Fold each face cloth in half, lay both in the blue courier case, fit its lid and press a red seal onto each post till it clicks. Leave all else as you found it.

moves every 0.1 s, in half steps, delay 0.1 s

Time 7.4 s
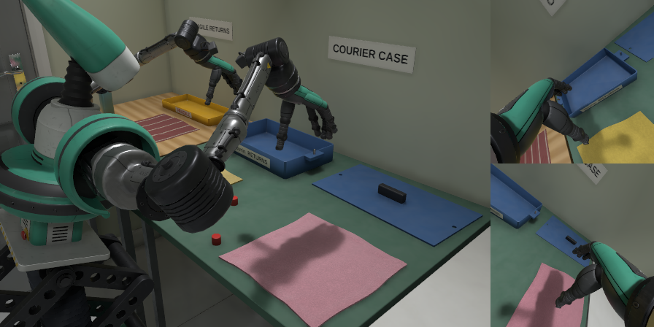C525 R527592473499600501582500558096t515488623i521606624m504606625r487607622l472604602e477574385 L483598573500600500418500443096t515512623i521394624m504394625r487393622l472396602e395583600

hold
R500508500 L500508500e511522499
R503526503499500502500e507528504 L502526501499500502500e529568501
R503546503e514558507 L504550501e544608502
R505556504e522580510 L505560504e549622500
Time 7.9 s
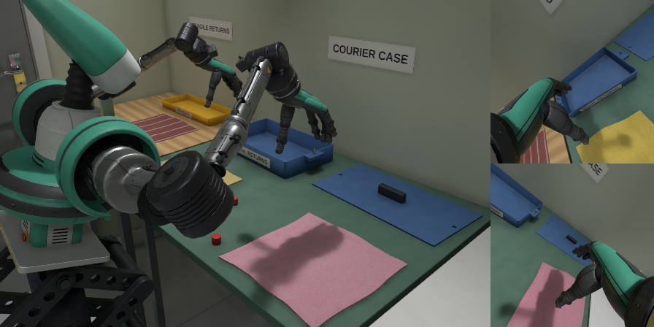C525 R527597474498600500582501558096t515488623i521606624m504606625r487607622l472604602e479580386 L483603573499600500418499443096t515512623i521394624m504394625r487393622l472396602e400594601

R502550501e525588508 L503552503e547612497
R497536497e522578510 L499536497e548598495
R493518496501500498500e516558510 L493518496e541568497
R495500496e507526504 L493498496
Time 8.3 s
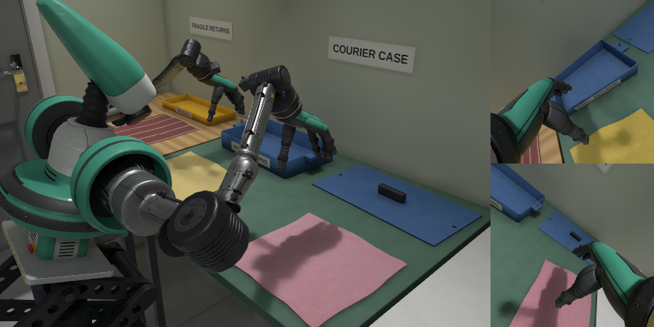C525 R527605474499600501582501558096t515488623i521606624m504606625r487607622l472604602e483596388 L484611573499600499418499443096t515512623i521394624m504394625r487393622l472396602e409614600

R497494497e500502500 L496492499503500499500
hold
hold
hold
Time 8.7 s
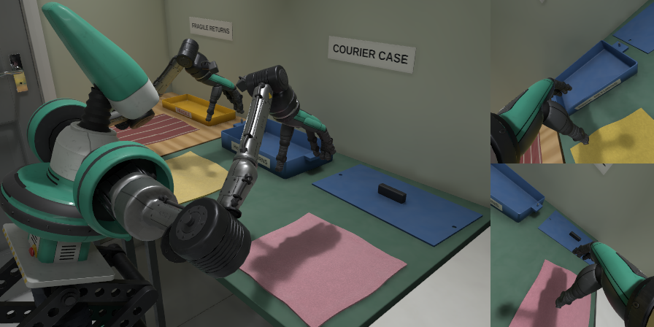C525 R527604473499600501582500558096t515488623i521606624m504606625r487607622l472604602e483596388 L483610573500600501418500443096t515512623i521394624m504394625r487393622l472396602e409614600

L502502501
hold
R499502497500502500500
R501504496502504501500e503514499
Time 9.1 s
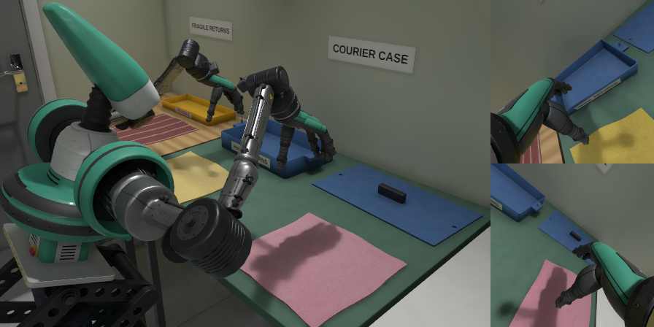C525 R527605473499600501582500558096t515488623i521606624m504606625r487607622l472604602e483597388 L483610573500600501418500443096t515512623i521394624m504394625r487393622l472396602e409614600

R505510498503504503500e503516499
R507514498505504504500e506522502
R506516502505506504500e509526503
R502516507505506504500e516528510
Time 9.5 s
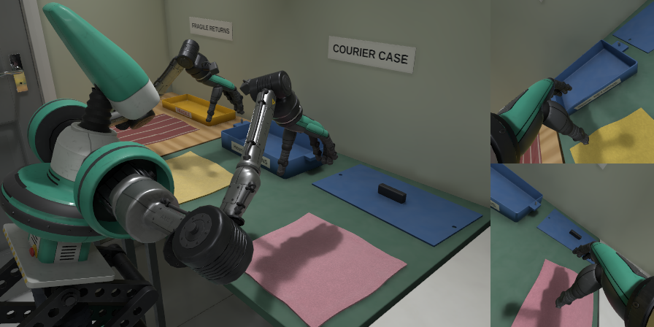C525 R528607473497600504584501555096t515488623i521606624m504606625r487607622l472604602e484601388 L483610573500600501418500443096t515512623i521394624m504394625r487393622l472396602e409614600

R502518511503504503500e519528513
R500518519501502503500e524528517
R499516527501500503500e528524522
R495512534e529518527
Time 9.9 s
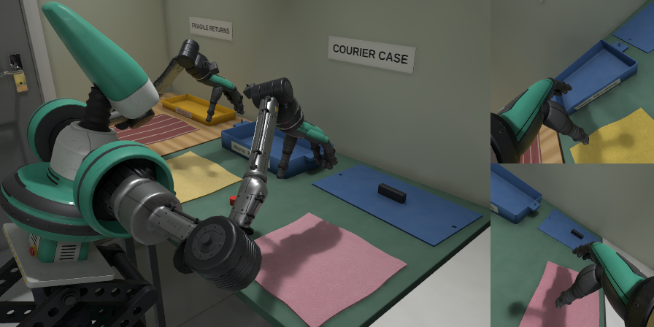C525 R528610477495600505585501553096t515488623i521606624m504606625r487607622l472604602e489606392 L483610573500600501418500443096t515512623i521394624m504394625r487393622l472396602e409614600

R494512536498500499500e530514529
R491506539497498497500e530508531
R490502537496496494500e526502528
R488500534496496494500e523494527
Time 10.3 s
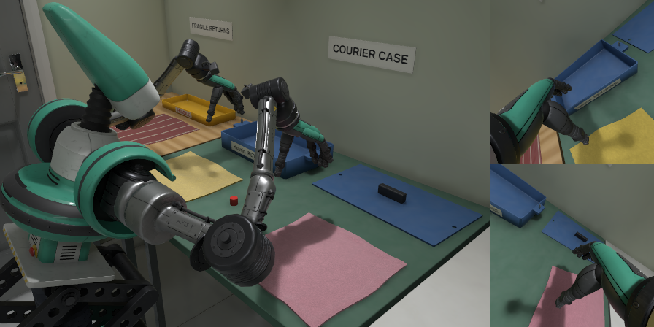C525 R527612485496600503584501555096t515488623i521606624m504606625r487607622l472604602e495609398 L483610573500600501418500443096t515512623i521394624m504394625r487393622l472396602e409614600

R490498528495498496500e518490521
R492498523497498497500e514492520
R495498515497500497500e510492514
R497500508499500497500
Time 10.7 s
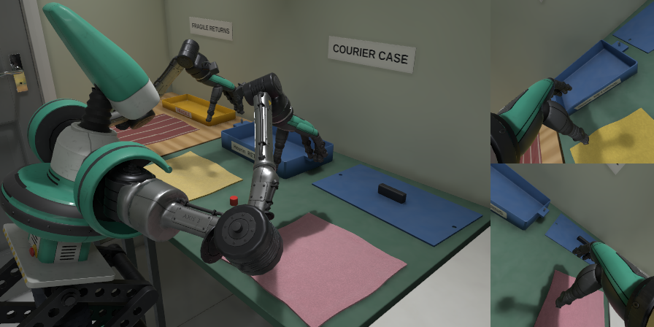C525 R525612489499600500583501556096t515488623i521606624m504606625r487607622l472604602e498607402 L483610573500600500418500443096t515512623i521394624m504394625r487393622l472396602e409614600

R499498504
hold
hold
hold
R498502499t500505501i500495501m500494500r500495500l500496502 L504502489t500495501i500505501m500506500r500506500l500504502e502492501
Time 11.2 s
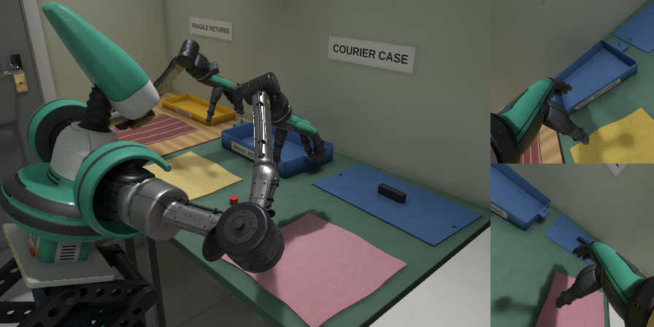C525 R525612490500600500583500555096t515488623i521606624m504606625r487607622l472604602e498607402 L483610573500600500418500443096t515512623i521394624m504394625r487393622l472396602e409614600

R500506500t500510501i500490501m500489500r500489500l500492504 L509504473t500490501i500510501m500511500r500511500l500508504e502480501
R500510500t500512503i500493502m500495500r500494500l500496502 L517510449t500488503i500507502m500505500r500506500l500504502e512470496
R501514498t500502500i500499500r500499500l500503499 L523516427498502499500t500498500i500501500r500501500l500497499e520460490
R499518497t500501500i500499500m500499500r500498500l500501500 L528522412t500499500i500501500m500501500r500502500l500499500e529454484
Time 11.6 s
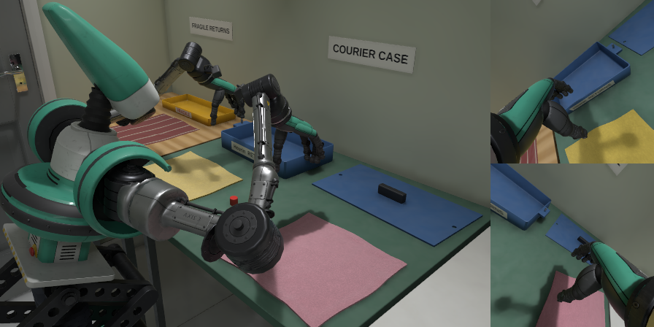C525 R525614490500600500583500556086t515498625i521598626m504599625r487599622l472600605e497607401 L486613564500600500418500443085t515502625i521402626m504401625r488401622l472400605e412609599

R501520498t500514501i500492501m500494500l501497502 L532522407t500486501i500508501m500506500l500503502e533444477
R500518500t500500499i500500499m500498500r500499500l500499501 L532522405t500500499i500500499m500502500r500502500l500501501e536436470
R498518499499500497500t500502500i500499500m500499500r500499500l500497501 L532522405t500498500i500501500m500501500r500501500l500503501e535434465
R498518499t500512500i500494500m500496500 L529522408498502499500t500488500i500506500m500504500e539446459
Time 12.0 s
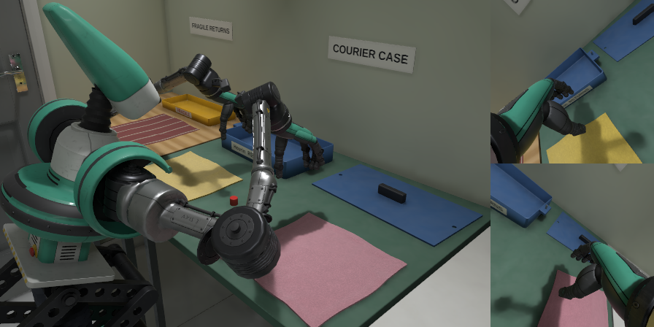C525 R525617490500600500583500555077t515503625i521594626m504596625r488597622l472599605e496607400 L492617547499600500417500444077t515497625i521406626m504404625r488403622l472401605e417600595

R500518500t500497500i500500499m500499500 L528520417t500503500i500500499m500501500e545470454
R500512500i500502499 L521514438t500506499i500498499
R500508500 L514508460
L504504482
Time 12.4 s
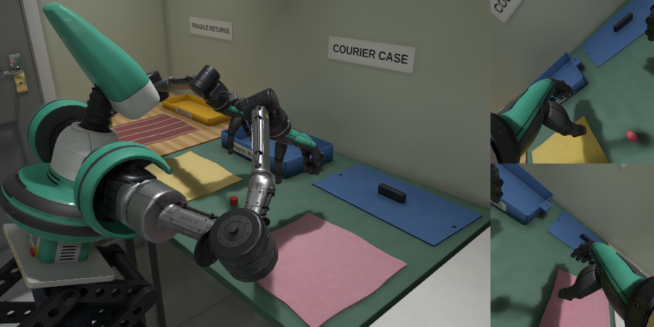C525 R525621490501600500583500555080t515500625i521595625m504595625r488596622l473593608e495607398 L497621532499600500417499444080t515501625i521405625m504405625r488404622l473407608e426592586

hold
Rt500499499
hold
hold
B499498500
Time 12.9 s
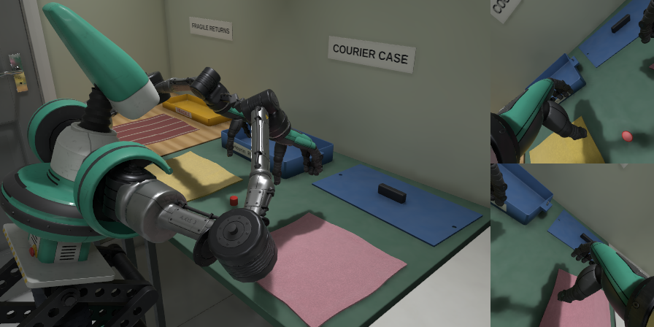C525 R525621490501600500583500555082t515498624i521595625m504595625r488596622l473593608e495607398 L497621531499600499417499444082t515502624i521405625m504405625r488404622l473407608e427593585

B498493501
B495485502
B492477503
B490469504
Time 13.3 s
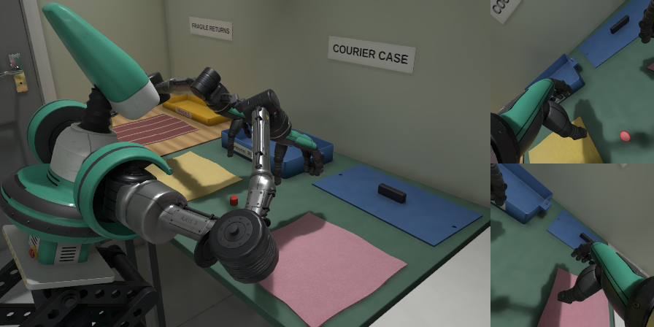C525 R526621487501600499583500556082t515498624i521595625m504595625r488596622l473593608e497607393 L498621528500600499417499444082t515502624i521405625m504405625r488404622l473407608e428593580

B488462505
B486456506
B484451507
B483447507
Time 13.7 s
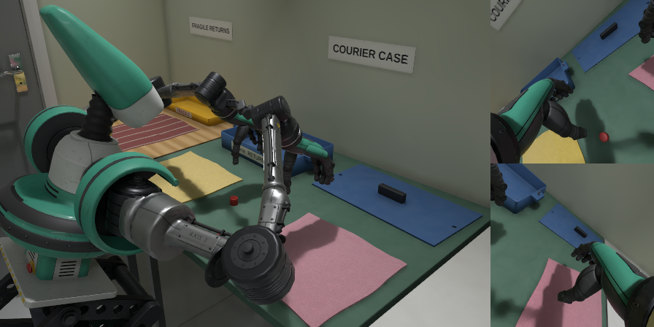C525 R530621475501600499582500557082t515498624i521595625m504595625r488596622l473593608e502607383 L501621516500600499418499443082t515502624i521405625m504405625r488404622l473407608e430593569

B482445507
B481444507
B481443508
B482444508
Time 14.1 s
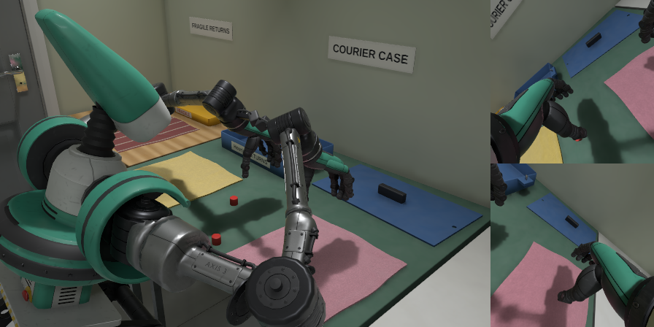C525 R538621453501600500581500559082t515498624i521595625m504595625r488596622l473593608e512607358 L508621493500600499419499441082t515502624i521405625m504405625r488404622l473407608e437593542

B483448507
B484452506
B486457505
B488463505
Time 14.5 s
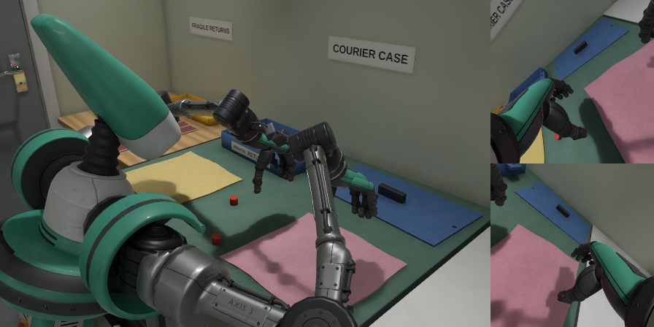C525 R545621435501600500580500560082t515498624i521595625m504595625r488596622l473593608e521607341 L514621475499600499420499440082t515502624i521405625m504405625r488404622l473407608e442593523

B490470504
B492477503
R497498503 B496486502
hold
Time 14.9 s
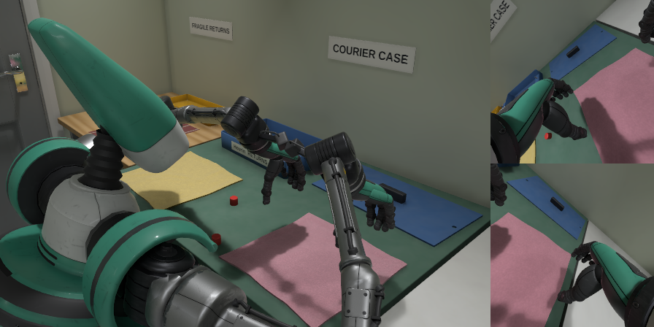C525 R549621425501600500579500561082t515498624i521595625m504595625r488596622l473593608e525607332 L518621465499600500421499439082t515502624i521405625m504405625r488404622l473407608e444593514

hold
hold
hold
hold
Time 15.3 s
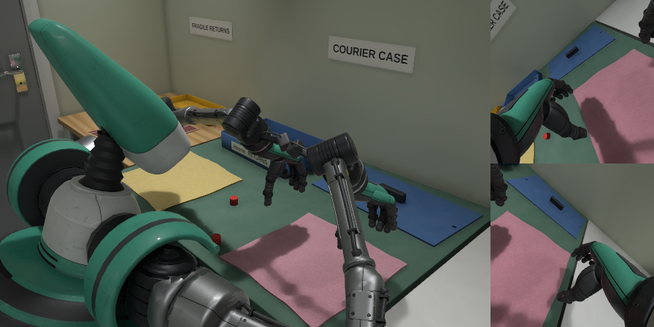C525 R549621426501600500579500561082t515498624i521595625m504595625r488596622l473593608e525607332 L518621465500600499421499439082t515502624i521405625m504405625r488404622l473407608e444593514

hold
hold
L499502502
R500512500 L500512500
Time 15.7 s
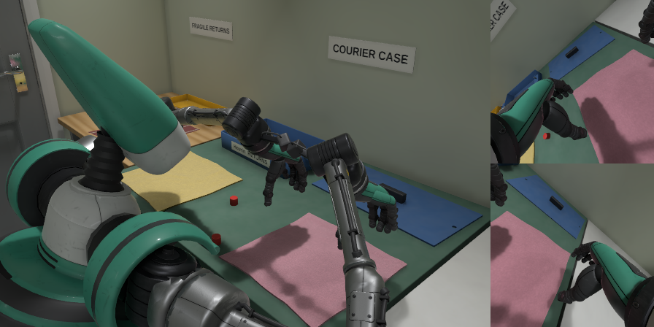C525 R549621425501600500579500561082t515498624i521595625m504595625r488596622l473593608e525607332 L518621465500600499421499439082t515502624i521405625m504405625r488404622l473407608e444593514

R502528501 L500526500
R502554501 L502554501
R504574501 L504576501
R504586501 L504586501
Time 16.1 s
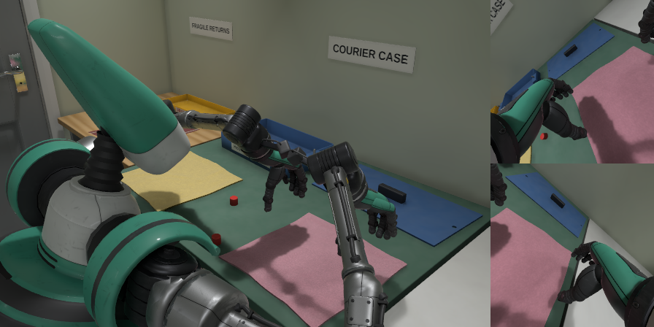C525 R549628425501600500579500561082t515498624i521595625m504595625r488596622l473593608e523608329 L518629465499600499421499439082t515502624i521405625m504405625r488404622l473407608e444598515

R504582501 L502582501501500498500e497532508
R504566499 L502568501
R503552499 L499552502
R500534500 L499534502
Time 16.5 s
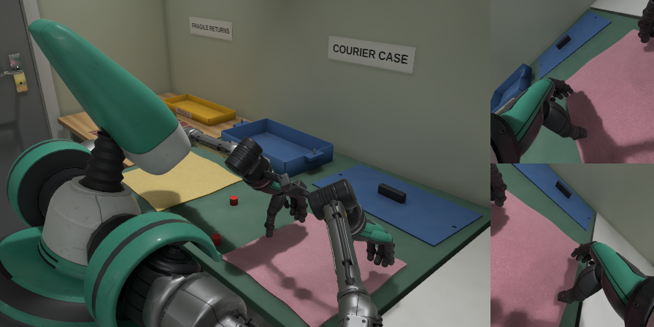C525 R550644426500600500579500561082t515498624i521595625m504595625r488596622l473593608e520609326 L519644465500600499421500439082t515502624i521405625m504405625r488404622l473407608e444604516

R498526499 L498526499
R500516500 L501516498
R500510500 L500510500
L500510500t500499500
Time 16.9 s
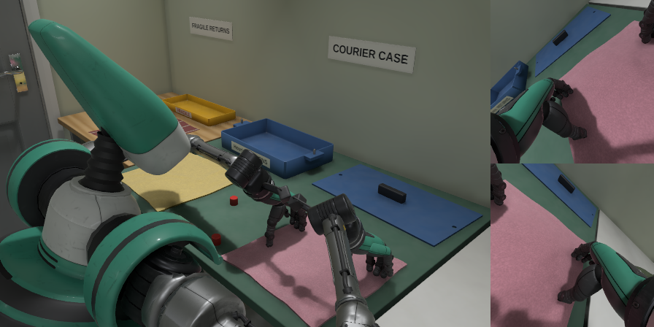C525 R550648426501600500579499561082t515498624i521595625m504595625r488596622l473593608e520609326 L519648465501600500421500439082t515502624i521405625m504405625r488404622l473407608e444605516

hold
hold
R501504498t500502500i500498500m500498500r500498500l499502499 L499506497t500496501i500503501m500501501r500505500l500501500
R499504497t500504500i500496500m500497500r500497500l500501500 L499502497t500491501i500506501m500503500r500508500l500503501
Rt500507501i500496501m500498500r500493500l500498501 L497502497t501484501i500510501m500505500
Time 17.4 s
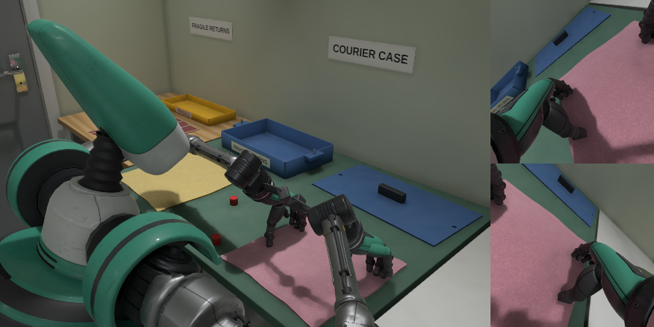C525 R550648426501600500579499561081t515498624i521594625m504595625r488595622l473592608e520609326 L519648465501600500421500439081t515501625i521406626m504404625r488408622l473410609e444605516

R497502497t500516501i500492501m500495500r500493500l500498501 L497504497t501474500i500514501m500508500
R497502497t501526500i500487501m500492500l500497501 L497504497t502463496i500519500m500512500
R497504497t502533498i500483500m500490500 L497504497t502467495i500517499m500512500r500503500l499500500
R499504497t502534495i499483499m500489500r500497500l500497500 Lt502477494i500516497m500513499r500507500l499504500
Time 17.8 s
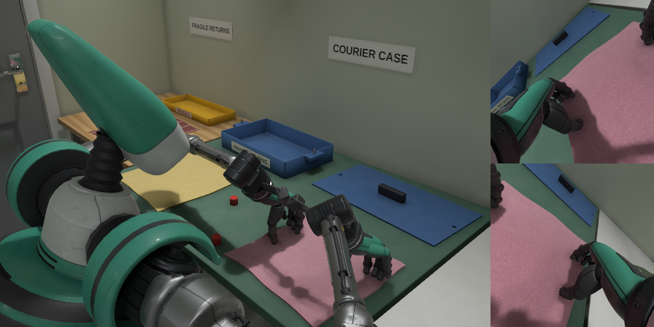C525 R549648425501600500579500561058t515513625i521584626m504589625r488588622l473590609e519608325 L518648464501600500421500439036t516469623i521421626m504415625r488412622l473413610e444605516

R499504497t502525495m500491499r500495500l499498500 L497504497i500514497m500514499r500509500l499505500
R499504497t501508498i500495499m500495499r500497500l499498500 Lt499505501i500506499m500507500r500505500l499502500
R495504496t499488502i501500500m500496500r500495500l500495500 L495502496t498514504i500499501r500504500l499501499
Rt498474504i500508500m500502501r500501500l501500500 L493502496t498526504i500488501m500495500r500497500l499495498
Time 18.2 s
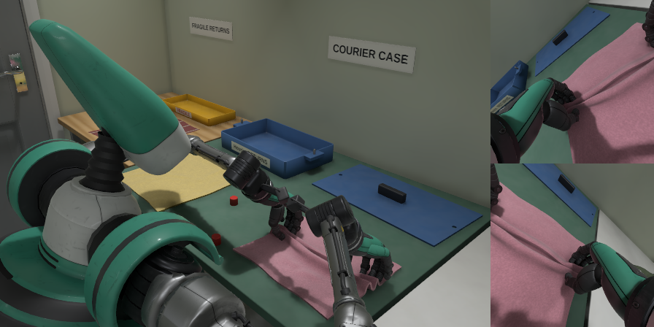C525 R549648425501600500579499561032t517532622i521577625m504582624r488584622l472586609e519608324 L518648464501600500421501439025t516467622i521429625m504422625r488420622l473421612e444605516

R495502496t498481503i500502500m500496501r500495500l500496500 Lt499516503i500494501m500502501r500504500l500500498
R495504496t499479501i500506500m500501501r500502500l500502500 L495504496t499518501i500489500m500498500r500498500l499495498
R495504496t499485500i500502500m500497500r500498500l500498500 L497504497i500494501m500501501r500501500l499498498
R495504496t499485500i500503500m500499500r500501500l500501500 L495504496t500514500i500491500m500498500r500497500l499495499
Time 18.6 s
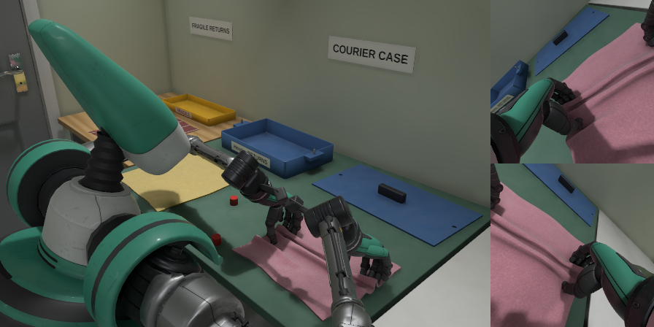C525 R549648424501600500579499561053t515515624i521582625m504583626r488583622l472585609e518608324 L517648464501600500421501439050t515485624i521420625m504419625r488420622l473418610e444605516

R495504496t500490500i501500500m500496500r500498500l500498500 L495504496t500510500i500495500m500500501r500499500l500499499
R495504496t500497500m500498500r500498500l500498500 L495504496m500501500
R493504496t501511499i500495500m500497499r500495500l500495500 L495504496t500499500i500501500m500503500r500502500
R493504496t502526497i499488499m500494499 L495504496t500491500i500503500m500503499r500504500l500503500
